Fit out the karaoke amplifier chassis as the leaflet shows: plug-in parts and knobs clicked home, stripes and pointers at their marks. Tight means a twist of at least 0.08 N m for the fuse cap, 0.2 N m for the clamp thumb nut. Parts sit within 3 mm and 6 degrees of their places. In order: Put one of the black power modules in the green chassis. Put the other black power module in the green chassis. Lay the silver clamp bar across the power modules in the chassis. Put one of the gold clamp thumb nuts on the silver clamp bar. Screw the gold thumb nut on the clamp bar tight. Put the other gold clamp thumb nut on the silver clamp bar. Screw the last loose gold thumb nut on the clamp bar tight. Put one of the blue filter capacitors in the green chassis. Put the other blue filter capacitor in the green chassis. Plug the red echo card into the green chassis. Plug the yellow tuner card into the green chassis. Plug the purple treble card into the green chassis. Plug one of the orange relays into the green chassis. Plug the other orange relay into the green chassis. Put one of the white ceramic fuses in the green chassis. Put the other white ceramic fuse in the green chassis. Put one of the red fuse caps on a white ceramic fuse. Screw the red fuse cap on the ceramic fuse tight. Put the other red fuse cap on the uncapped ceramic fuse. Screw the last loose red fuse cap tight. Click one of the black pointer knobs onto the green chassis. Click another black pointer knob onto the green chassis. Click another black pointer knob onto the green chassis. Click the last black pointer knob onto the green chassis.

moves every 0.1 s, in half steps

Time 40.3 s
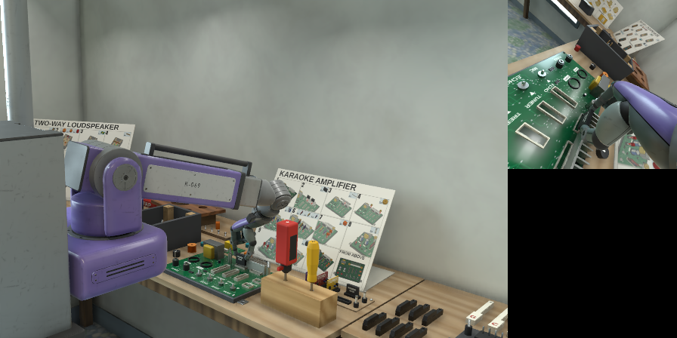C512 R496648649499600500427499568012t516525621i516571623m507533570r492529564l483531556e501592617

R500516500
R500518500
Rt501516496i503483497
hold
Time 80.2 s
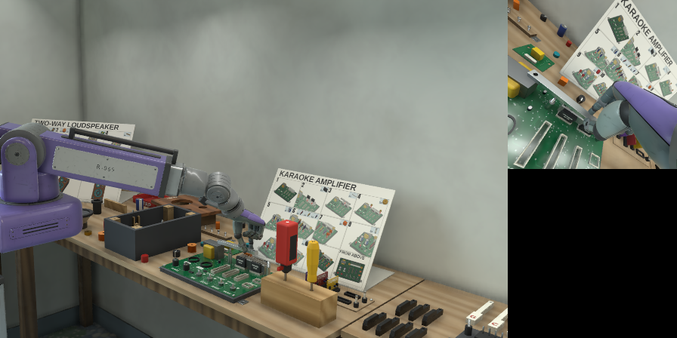C512 R500641643506600498572497570000t516540622i516563622m507532570r492528564l483530556e456586619

R500504498500494502500
R498504500
R500506500
R500506500
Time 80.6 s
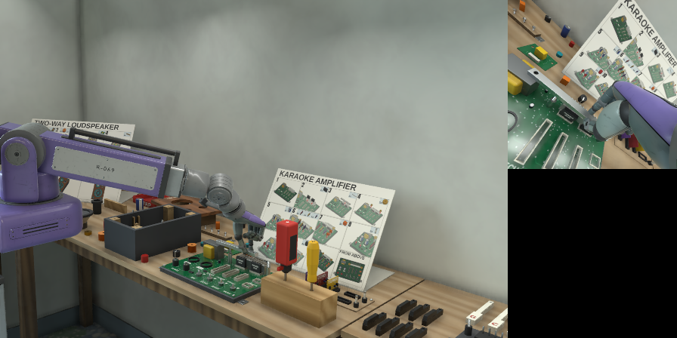C512 R500642643505600498570498572000t516540622i516563622m507532570r492528564l483530556e457587618

R500508498
R498506498
hold
R500500500
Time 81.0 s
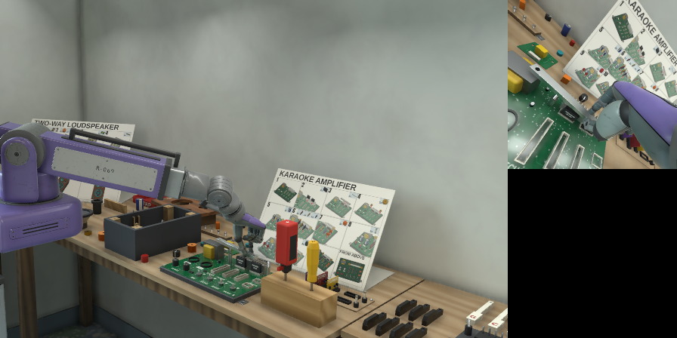C512 R500643642505600498570498572000t516540622i516563622m507532570r492528564l483530556e457588618

hold
hold
hold
R498496500
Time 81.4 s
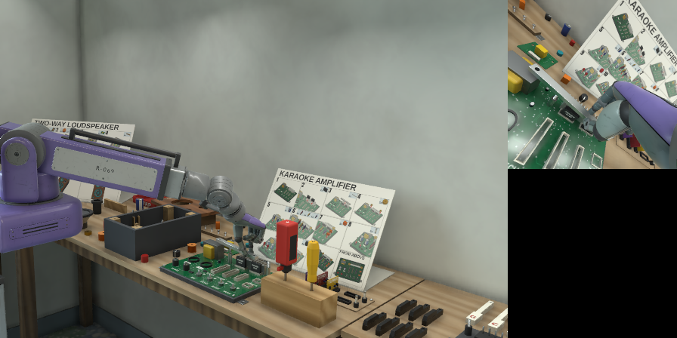C512 R501643643505600498570498572000t516540622i516563622m507532570r492528564l483530556e457588618

R498494500
R500492500
R500490500
R500486500
